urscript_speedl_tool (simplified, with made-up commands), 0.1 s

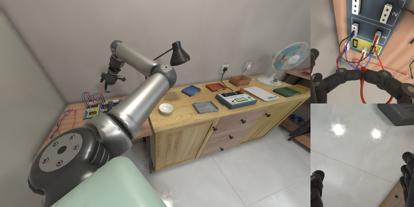R 480 557 -187, 0 100 0, -71 0 71, 126, tips 0 -75 145, 23 74 147, 0 74 147, -23 74 147. L -337 359 613, -56 83 10, 32 32 -89, 2, tips 0 11 129, 23 -78 145, 0 -8 130, -23 -78 145. Base. Head 45 38. Camera 551, 0 62 79, 100 0 0

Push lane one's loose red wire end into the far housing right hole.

right: speedl(in_tool([0.000, 0.000, 0.000, 0.00, 0.00, 0.00]), a=5)
right: rq_move(0)
right: set_thumb([0.000, 0.000, 0.000])
right: set_index([0.000, 0.000, 0.000])
right: set_middle([0.000, 0.000, 0.000])
right: set_ring([0.000, 0.000, 0.000])
left: speedl(in_tool([0.082, -0.139, 0.201, 0.31, -0.14, 1.33]), a=5)
left: rq_move(255)
left: set_thumb([0.000, 0.000, 0.000])
left: set_index([0.000, 0.000, 0.000])
left: set_middle([0.000, 0.000, 0.000])
left: set_ring([0.000, 0.000, 0.000])
set_base([0.000, 0.000, 0.00])
set_head([0.00, 0.00])
